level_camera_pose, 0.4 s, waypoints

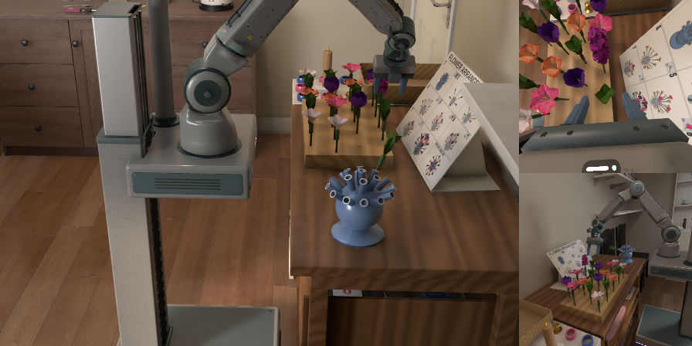R 368 678 1870, 1 87 50, 100 1 -3, 61. Base. Camera 889, 0 45 89, 100 0 0
R592669718501587550600501497061 B500500500

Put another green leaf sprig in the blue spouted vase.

R592685722502586550600500497061
